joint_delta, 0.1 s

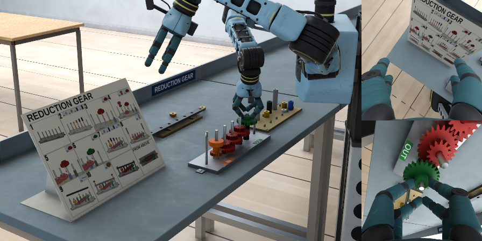R joints 104 5 -106 118 99 -90 101, 283 -26 106, 6 -33 -94, 99 15 1, 18, tips 19 -18 130, 19 17 131, -19 7 127, -19 -5 127. L joints -8 112 34 90 -76 87 -71, 487 466 402, 47 6 -88, 13 -99 0, 112, tips 19 66 131, 19 -66 131, -19 -66 131, -19 66 131. Torso joints 706. Base. Camera 204 1826 733, 15 -93 -34, -99 -16 0

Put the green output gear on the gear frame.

R494497492498492505501485t500514495i500478490m500489495r500510495 B500500500
